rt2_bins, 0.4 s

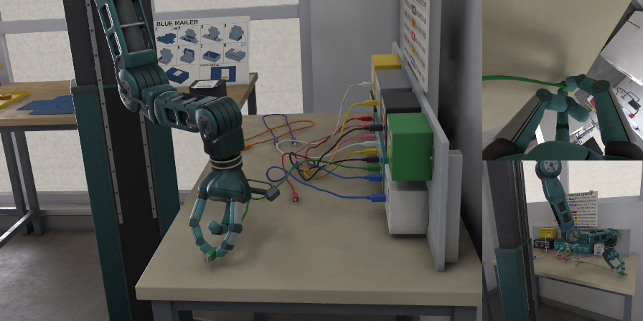R 464 120 28, 43 -32 -85, 68 -50 53, 21, tips 0 29 105, 12 7 150, -11 6 150. Base. Camera 1477 -35 554, -92 20 -33, 23 97 -7

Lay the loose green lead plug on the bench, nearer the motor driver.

0 120 135 164 104 95 211 244 128 128 128 128 128 128 128 128 128 128 128 128
